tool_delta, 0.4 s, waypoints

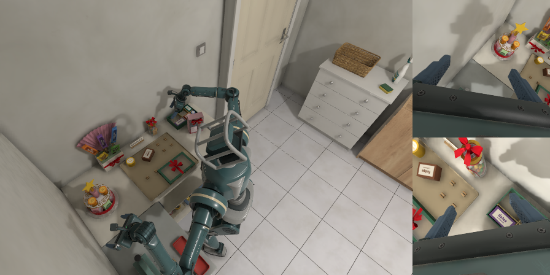R -213 1296 1202, -51 85 -13, -15 6 99, 100. L -345 1059 311, -71 67 22, 30 0 96, 110. Base. Camera 1494, 2 80 60, 100 -2 0

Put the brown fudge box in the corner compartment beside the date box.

R549389593474499534500 L500500501 B500500500
